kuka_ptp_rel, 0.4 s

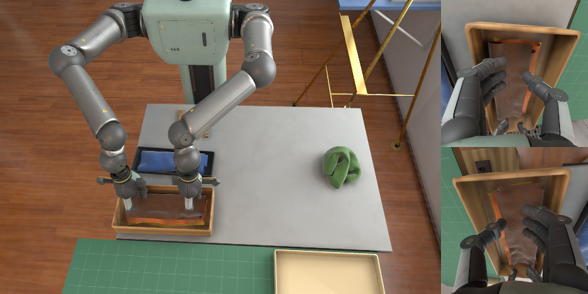R joints 109 17 -120 70 -67 21 -36, 676 -142 855, 11 5 -99, -99 -1 -11, 26, tips 0 -22 145, 23 21 147, 0 21 147, -23 21 146. L joints 107 7 -116 66 -68 19 -29, 666 45 854, 13 -4 -99, 99 0 13, 26, tips 0 22 145, 23 -21 147, 0 -21 147, -23 -21 146. Torso joints 607. Base. Camera 1097 208 1870, -54 -6 -84, -6 100 -4

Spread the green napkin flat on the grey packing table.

R: PTP_REL {A1 0.77, A2 0.54, A3 0.45, A4 1.16, A5 -0.32, A6 -0.39, A7 0.47}
R: GRIP(25.5)
L: PTP_REL {A1 0.69, A2 0.83, A3 0.65, A4 1.84, A5 -0.13, A6 -1.25, A7 1.32}
L: GRIP(26.5)
